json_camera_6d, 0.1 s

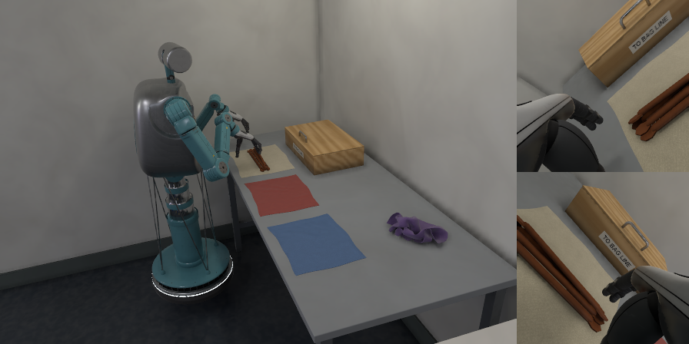R -53 -96 2169, 11 92 37, 96 -20 21, 96, tips 16 -10 123, 21 104 125, 4 105 125. L -116 -222 2389, 9 89 44, -94 22 -26, 96, tips 15 11 123, 21 -104 125, 4 -105 125. Base. Camera 963, -8 -89 -44
{"right": {"position": [-0.053, -0.096, 2.169], "rotation": [-0.267, -0.328, 0.906, 0.958, -0.197, 0.210], "gripper": 0.096, "thumb": [0.016, -0.010, 0.123], "index": [0.021, 0.104, 0.125], "middle": [0.004, 0.105, 0.125]}, "left": {"position": [-0.116, -0.222, 2.389], "rotation": [0.324, 0.393, -0.860, -0.942, 0.217, -0.256], "gripper": 0.096, "thumb": [0.015, 0.011, 0.123], "index": [0.021, -0.104, 0.125], "middle": [0.004, -0.105, 0.125]}, "base": [0.000, 0.000, 0.000]}

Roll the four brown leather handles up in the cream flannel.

{"right": {"position": [-0.055, -0.093, 2.168], "rotation": [-0.267, -0.328, 0.906, 0.958, -0.197, 0.210], "gripper": 0.074, "thumb": [0.015, 0.006, 0.124], "index": [0.021, 0.092, 0.126], "middle": [0.004, 0.093, 0.125]}, "left": {"position": [-0.117, -0.215, 2.384], "rotation": [0.324, 0.393, -0.860, -0.942, 0.217, -0.256], "gripper": 0.074, "thumb": [0.015, -0.005, 0.124], "index": [0.021, -0.089, 0.126], "middle": [0.004, -0.092, 0.125]}, "base": [0.000, 0.000, 0.000]}
